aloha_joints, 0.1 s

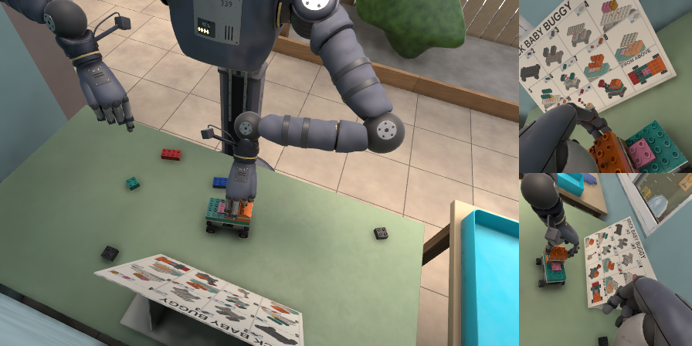R joints 95 64 -93 136 80 -54 21, 398 -130 334, 0 0 -100, 57 82 0, 28, tips 15 17 124, 15 76 126, 7 44 74, -10 40 66, -21 39 60. L joints 55 47 -95 129 15 -87 99, 410 152 128, 0 0 -100, -99 -16 0, 58, tips 15 -7 124, 24 -81 125, 6 -81 125, -10 -42 56, -22 -41 51. Torso joints 756. Base. Camera 831 290 883, -58 -11 -81, -29 96 8
[0.958, 0.822, -1.656, 2.249, 0.258, -1.513, 1.722, 0.61, 0.015, -0.007, 0.124, 0.024, -0.081, 0.125, 0.006, -0.081, 0.125, -0.010, -0.042, 0.056, -0.022, -0.041, 0.051, 1.656, 1.115, -1.617, 2.366, 1.403, -0.949, 0.359, 0.29, 0.015, 0.017, 0.124, 0.015, 0.076, 0.126, 0.007, 0.044, 0.074, -0.010, 0.040, 0.066, -0.021, 0.039, 0.060, 0.756, 0.000, 0.000, 0.000]

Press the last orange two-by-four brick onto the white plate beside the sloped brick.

[0.948, 0.821, -1.661, 2.236, 0.246, -1.499, 1.724, 0.45, 0.016, -0.028, 0.123, 0.023, -0.071, 0.124, 0.006, -0.069, 0.122, -0.010, -0.042, 0.057, -0.021, -0.041, 0.051, 1.656, 1.112, -1.617, 2.365, 1.403, -0.949, 0.360, 0.30, 0.015, 0.016, 0.124, 0.015, 0.077, 0.126, 0.007, 0.044, 0.074, -0.010, 0.040, 0.066, -0.021, 0.039, 0.059, 0.756, 0.000, 0.000, 0.000]
